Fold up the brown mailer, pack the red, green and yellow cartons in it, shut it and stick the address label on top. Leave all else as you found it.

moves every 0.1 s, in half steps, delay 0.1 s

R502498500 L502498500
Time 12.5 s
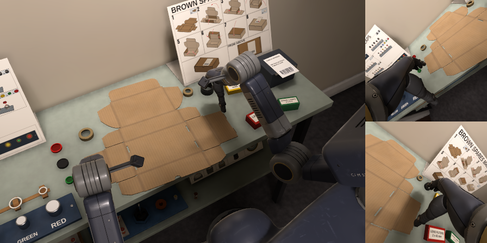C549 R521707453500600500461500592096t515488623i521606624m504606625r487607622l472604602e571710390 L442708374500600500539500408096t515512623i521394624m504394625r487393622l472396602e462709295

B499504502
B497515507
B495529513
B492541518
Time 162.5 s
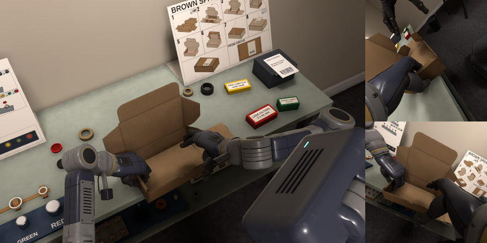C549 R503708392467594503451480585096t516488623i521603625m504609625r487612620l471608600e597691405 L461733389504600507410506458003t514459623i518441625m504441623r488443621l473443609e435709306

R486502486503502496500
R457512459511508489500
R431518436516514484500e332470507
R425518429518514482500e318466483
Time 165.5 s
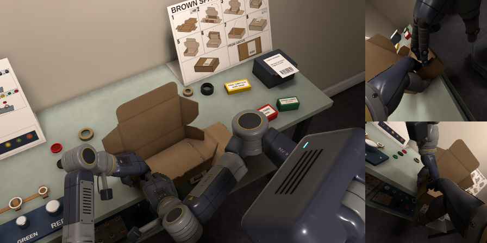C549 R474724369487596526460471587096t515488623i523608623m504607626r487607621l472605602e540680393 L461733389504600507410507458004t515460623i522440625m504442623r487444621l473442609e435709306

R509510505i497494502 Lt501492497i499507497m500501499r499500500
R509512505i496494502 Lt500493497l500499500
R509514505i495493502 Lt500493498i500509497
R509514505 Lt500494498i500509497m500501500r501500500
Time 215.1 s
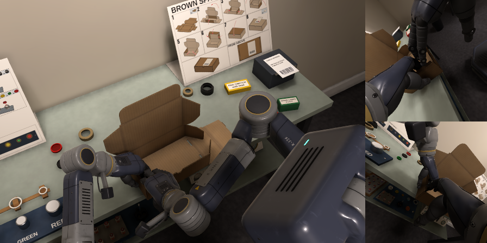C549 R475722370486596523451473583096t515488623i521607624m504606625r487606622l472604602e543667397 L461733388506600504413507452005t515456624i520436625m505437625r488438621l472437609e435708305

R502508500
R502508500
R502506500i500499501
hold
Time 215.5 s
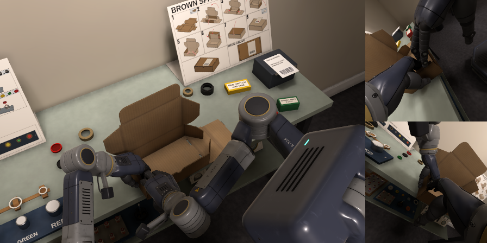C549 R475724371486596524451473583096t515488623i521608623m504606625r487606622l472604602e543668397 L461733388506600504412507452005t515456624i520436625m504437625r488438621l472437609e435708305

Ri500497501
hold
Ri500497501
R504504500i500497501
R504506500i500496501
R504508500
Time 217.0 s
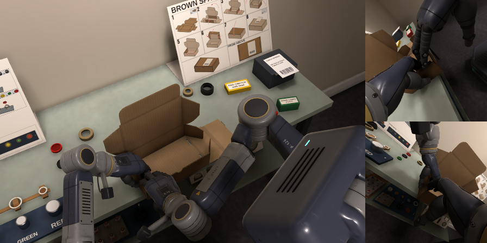C549 R475725371484595526452470582096t515488623i522608623m504606625r487606622l472604602e542669397 L461733388506600504412507452005t515456624i520436625m504437625r488438621l472437609e435708305

Ri498484504
Lt502488495
R508516501 Lt501489496i500505498m501503499r500502499
R510516503e507500505
R513518504i497485504 Lt501490497i501504499
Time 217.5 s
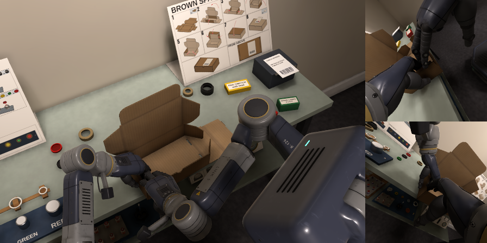C549 R475725371483595526452469582096t515488623i522607623m504606625r487606622l472604602e542669397 L461733388506600504412507452005t515456624i520435624m504436625r487438621l472437609e435709305

R513520504 Lr500501499
R513520504i496484504
R513522504
R511522507i495483504 Lt501491497r500501500
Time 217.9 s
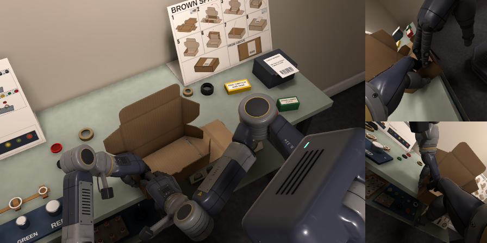C549 R475725371483595526451469581096t515488623i523608623m504606625r487606622l472604602e543669397 L461732388506600504413507452005t515455624i521435625m505436625r487437621l472437609e435709306

R513524506
R513526506i494483504
R511526507
hold
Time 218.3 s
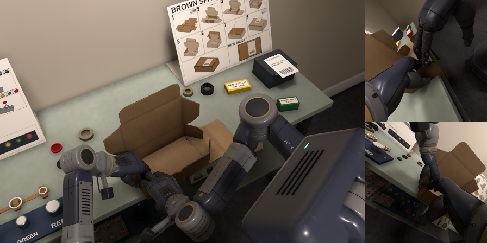C549 R475726371482595527451468581096t515488623i523610623m504606625r487606622l472604602e543669397 L461732388506600504413507452005t515455624i521435625m505436625r487437621l472437609e435709306

Ri494482505
hold
Ri493481504
Lt502492497i499504499
hold
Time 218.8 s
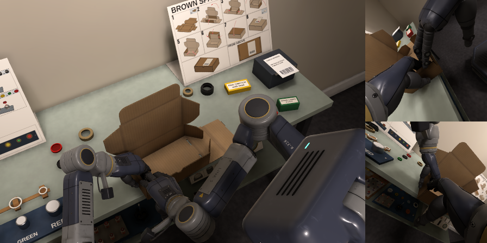C549 R475726371481595527451467581096t515488623i522610622m504606625r487606622l472604602e543669397 L461732388506600504413507452005t515455624i521435625m505436625r487437621l472437609e435709306

hold
Lt502491497
hold
Lt501493498i500503499m500503499
Ri493481505 Lt501494498i500502499m500502499r500501500
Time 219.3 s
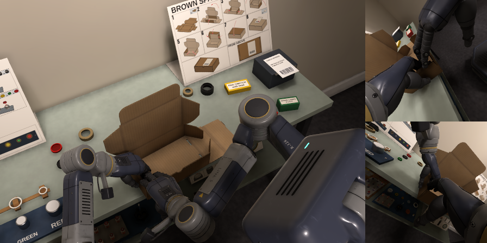C549 R475726371481595527451467581096t515488623i522610622m504606625r487606622l472604602e543669397 L461732388506600504413507452005t515455624i521434625m505436625r487437621l472437609e435709306

Lt501495498
Li500502500
Lt501497499
Ri495481505 Li500502500
Lm500502499
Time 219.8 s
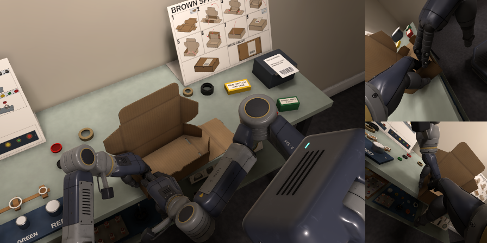C549 R475726371482595527451467581096t515488623i520610622m504606625r487606622l472604602e543669397 L461732388506600504413507452006t515455624i521433625m504435625r487437622l472437609e435709306

hold
hold
Ri496481505
Lt501497499
hold
hold
Lt501494498i500503499m500503499
Ri496481505 L500500498t502483493i500509497m500506498r501502499l500501500
L500502498t504471485i500516495m500510496r501504499
Lt505467481i500519493m500512495r501505498l500502500
Ri497481505
Lt504469482i499519493l500501500
R511524507
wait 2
R507514505
R502502504
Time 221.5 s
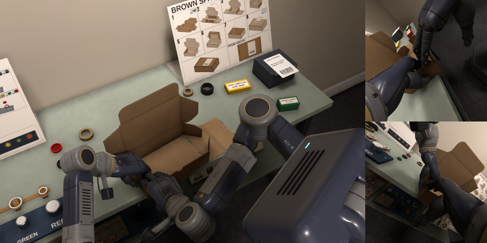C549 R476726371482595527451467581096t515488623i521610622m504606625r487606622l472604602e543669397 L461733388506600504412507452003t515453623i520434625m504436625r488437621l472438609e435709306

R504488503
R508472501e507482505
R512454499e511470507
R514444500498498498500i499497500e517466510
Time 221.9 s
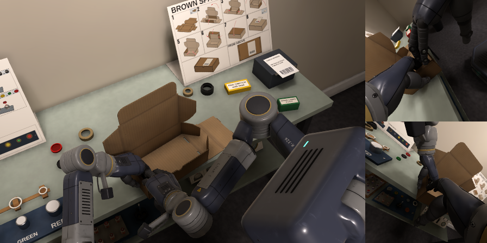C549 R476721371485596524451472583096t515488623i518593627m504606625r487606622l472604602e544665398 L460733388506600504412507452003t516453623i520434625m504436625r488438621l472438609e435709305

R522452511502486502500i502510498
R528466529507474505500i503513497
R534478542511464507500i503511498
R536486548513458508500e624478541
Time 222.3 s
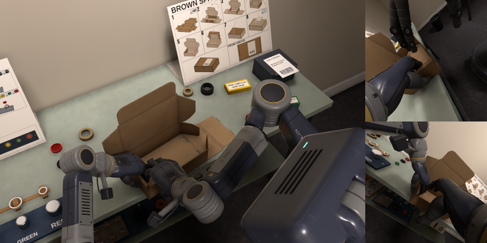C549 R480712374481595525443469576096t515488623i519601625m504606625r487606622l472604602e553660402 L460733388506600504412507452003t516453623i520434625m504436625r488438621l472438609e435709305

R537488550513456508500e641476531 Lt503470483r500503499l500499500
R534488548513456508500e647482518
R528492545513456508500e644492504
R521498542513454508500e628498490
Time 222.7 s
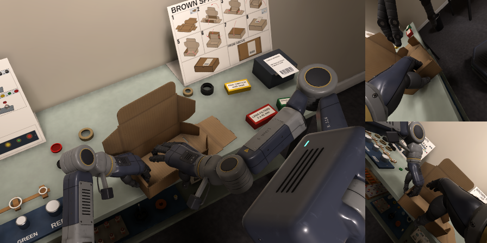C549 R486709385467591526424459550096t515488623i521605624m504606625r487606622l472604602e582656409 L461733388506600504413507452003t516453623i520434625m504436625r488438621l472437609e435709305

R513504537513454508500e605508485
R504508534513456510500e583514486
R498512532511456511500e557522487
R496514531511456509500
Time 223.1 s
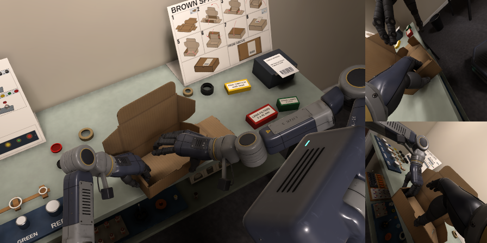C549 R489709394453586522415450517096t515488623i521605624m504606625r487606622l472604602e605656406 L461733388506600504413507452003t516453623i520434625m504436625r487438621l472437609e435709305

R494514531513456508500
R494514531513456508500
R494514529511454509500
R494518531513458508500
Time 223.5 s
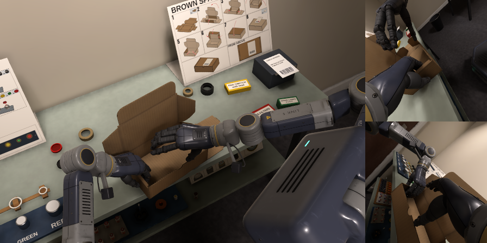C549 R487712401441580510420444479096t517490623i521605624m504606625r487606622l472604602e611662405 L461733388506600504413507452003t516453623i520434625m504436624r488438621l472437609e435709305

R495520521507476505500t498497499 L500502500
R495518511502492504500t497494498 Lt501471484i500521493m501509496r500501500l500501500
Rt498491497
R495516507t497490497
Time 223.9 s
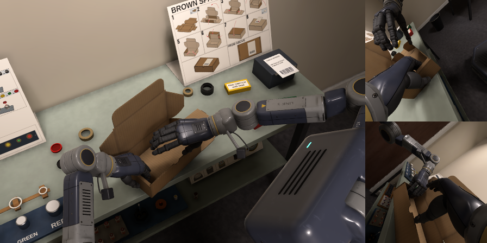C549 R487712403439579505425445464096t517494624i521605624m504606625r487606622l472604602e609663405 L461733388506600504413507452003t517453624i520433625m504438624r488441620l472438609e435709305

Rt497489496
R495516507499500504500t497488496
Rt496488496
R497514506t496488496
R496506502t496489496 Lt499471484i501521492r500501500l500499500
R496498500
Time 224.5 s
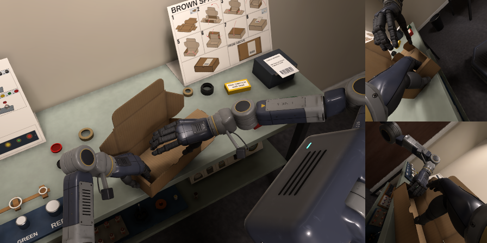C549 R487712403439579505425445464096t516493623i521605624m504606625r487606622l472604602e609662405 L461733388506600504413507452003t517453624i520433625m504438624r488441620l473438609e435709305

R494490503t497491497
R493488509t497495498
R488494514t499501501
R486504516t502503502 Lt498471484r500503499l500501500
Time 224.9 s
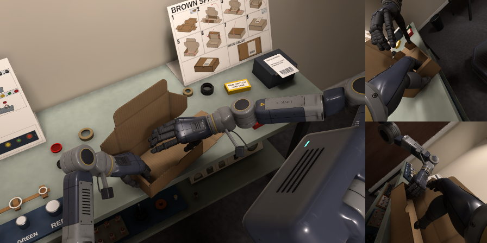C549 R485710405438578505426444464096t513484620i521605624m504606625r487606622l472604602e608663406 L461733389506600504413507452003t517453624i522434625m505437624r488441620l473437609e435709305

R491518511t502504502
R498524500
R507518491t501501501
R514510482
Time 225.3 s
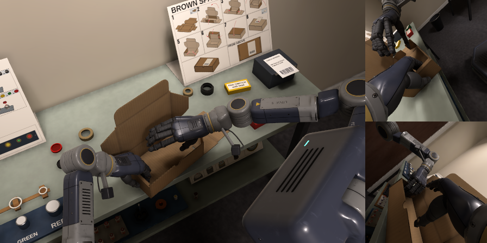C549 R484714407438578504426443464096t514488622i521605624m504606625r487606622l472604602e607667406 L461733389506600504413507452003t517453624i522434625m505437624r487441620l473438609e435709305

R517506476
R517502474
R517500472
R515498472 Lt497471484r501504499
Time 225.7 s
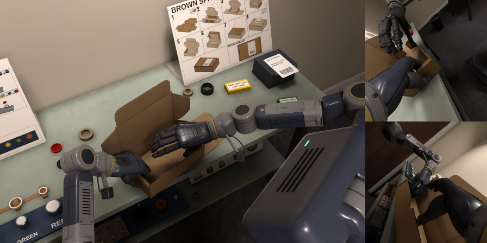C549 R487715402438578504426443464096t515488623i521605624m504606625r487606622l472604602e611667405 L461733388506600504413507452003t516453624i522434625m505437624r487440621l473438609e435709305

R513498472
R513500472
R511500472t502499500 Lt499471484i498518493r501507498
R507500477
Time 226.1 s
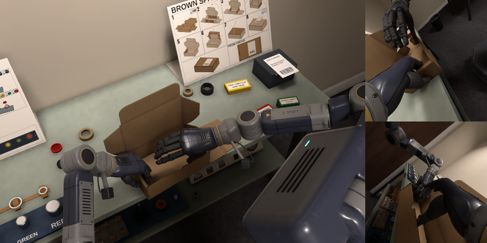C549 R490715396438578505426443464096t513489623i521605624m504606625r487606622l472604602e614667404 L461733388506600504412507453003t515454624i522436624m505436624r487438622l472437609e435709305

hold
Rt504498500
hold
Rt505497499
R500496500 L498500500t500480491i500511497m500506498r501506498
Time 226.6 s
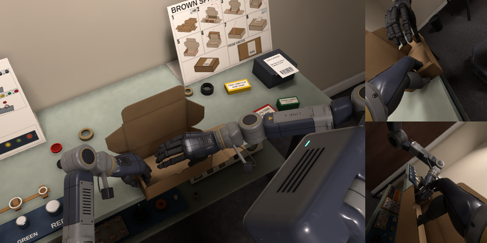C549 R490715394438578504426443464096t513489623i521605624m504606625r487606622l472604602e615667404 L461733388506600504412507453003t514455624i521436624m505436624r487437622l472436609e435709305

R499490504 L504500500498500502500t500495498i500503499m500502499r500502500l500501500
R499482508t504496499 L508498501t500501500i500499500m500499500r500499500l500499500
R504470514 L508498503498500502500t500502500i500497500m500497500r500497500l500497500
R510464519t499501500 L508496503499500504500t500502500i500496500m500496500r500496500l500495500
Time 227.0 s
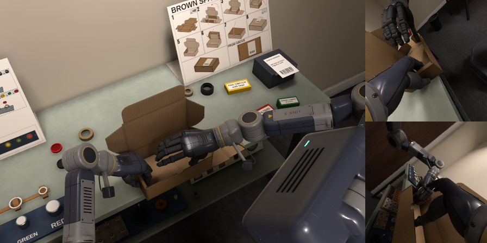C549 R490713395438578504426443464096t518486622i521605624m504606625r487606622l472604602e614666404 L462732388505600503412506454006t514457624i521435624m505436625r487437622l472436609e435708306

R516468528t497502501 L508496501497500504500t500506500i500495500m500495500r500495500l500494500
R521478538 L508498501497498504500t500523499i500484501m500487500r500490500l500489500
R524484543 L506500503499498504500t501531498i500472500m500478500r500486500l499482500
R521488540 L506500503499500504500t501531498i500474500m500478500r500481499l501485500
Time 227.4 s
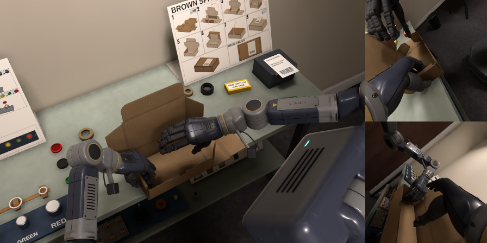C549 R494707403438578504426443464096t515487623i521605624m504606625r487606622l472604602e618659402 L463732389501600500412501453033t514471625i521422625m504425625r487427622l472426610e435707308

R511492521 L506498501499500504500t500516500i500490500r500484499l501492500
R502496504 L506498501499498504500t500504500i500503500m500498500r500488499l501496499
L506500501499498504500t500499501i500508500m500505500
L506500501499500504500i500508500m500507500r500503500
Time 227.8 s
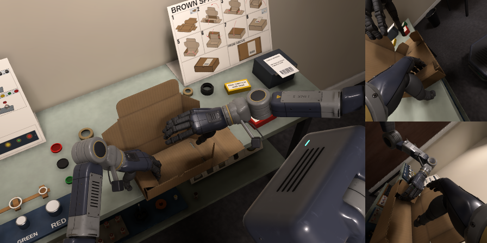C549 R496705407438578504426443464096t515487623i521605624m504606625r487606622l472604602e618658401 L464732390499600499412498452072t515494624i521406625m504407625r487409621l473413610e435706309

L506500501497500504500r500506500
L508500501497498504500r500506500
L508500501499498504500i500502500
L506500501499500504500i500501500
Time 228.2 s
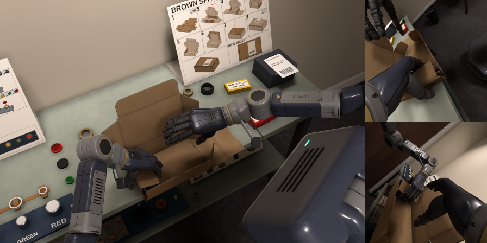C549 R496705407438578504426443464096t515487623i521605624m504606625r487606622l472604602e618658401 L466732391495600497413494452064t515492624i521414625m504414625r487413621l473411609e435705311

L506500503499500504500
L506500503499498504500t500499500
L506500501497498504500
L506500501497500504500
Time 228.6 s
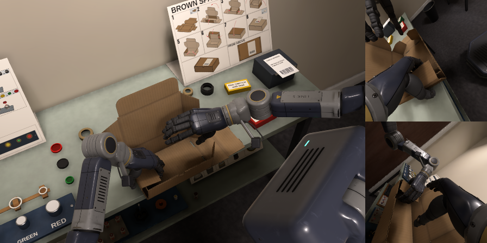C549 R496705407438578504426443464096t515487623i521605624m504606625r487606622l472604602e618658401 L467733392492600496413491451063t515493625i521415625m504414625r487414621l473411609e435704313

L506500501499500504500l500501501
L506500501499500504500
L504504501
L502506500
